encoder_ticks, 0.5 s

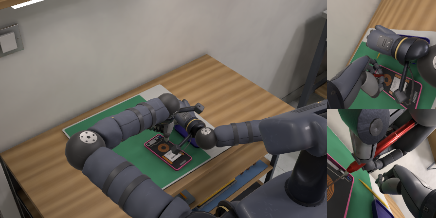R joints 68 18 -91 89 -21 -64 82, 688 14 835, 77 -5 -64, 62 31 72, 0, tips 35 65 102, 21 42 64, 5 40 64, -10 38 59, -22 38 55. L joints 102 32 -106 100 74 -65 59, 559 87 845, -17 8 -98, -95 24 18, 0, tips 18 -36 107, 19 -57 108, 6 -45 63, -11 -43 56, -22 -42 51. Torso joints 561. Base. Camera -283 470 1796, 69 -31 -66, -39 -92 2
2818,2256,1011,3058,1813,1325,2980,0,35,65,102,21,42,64,5,40,64,-10,38,59,-22,38,55,3204,2409,841,3189,2892,1309,2719,0,18,-36,107,19,-57,108,6,-45,63,-11,-43,56,-22,-42,51,561,0,0,2048

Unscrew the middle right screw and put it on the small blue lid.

2819,2256,1011,3057,1813,1327,2980,0,34,65,102,21,42,65,5,40,64,-10,38,59,-22,37,55,3212,2370,828,3184,2872,1219,2947,0,18,-45,103,20,-52,106,6,-45,63,-11,-43,55,-21,-42,51,561,0,0,2048
